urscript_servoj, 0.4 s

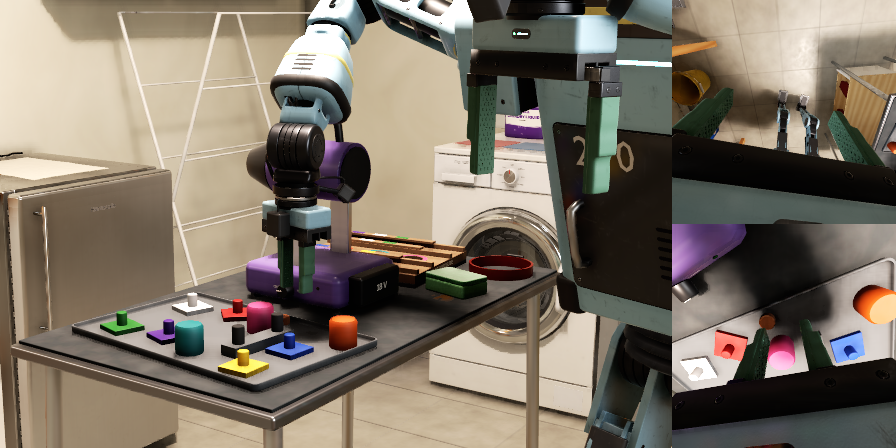R joints 4 114 -34 124 87 -39 27, 262 -491 75, 0 0 -100, -6 100 0, 36. L joints 109 33 -67 83 -90 115 -130, 526 215 360, 0 0 -100, 0 -100 0, 110. Torso joints 484. Base. Camera 1165 781 483, -60 -78 -20, -79 61 0
servoj([0.0664, 1.9931, -0.5916, 2.1617, 1.5098, -0.6779, 0.4717]) # right
rq_move(171) # right
servoj([1.9012, 0.5778, -1.1748, 1.4468, -1.5754, 2.0000, -2.2627]) # left
rq_move(0) # left
set_torso([0.484])
set_base([0.000, 0.000, 0.0000])

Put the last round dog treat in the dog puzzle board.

servoj([0.0618, 1.9580, -0.5931, 2.0624, 1.5794, -0.6862, 0.3649]) # right
set_base([0.000, 0.000, 0.0003])
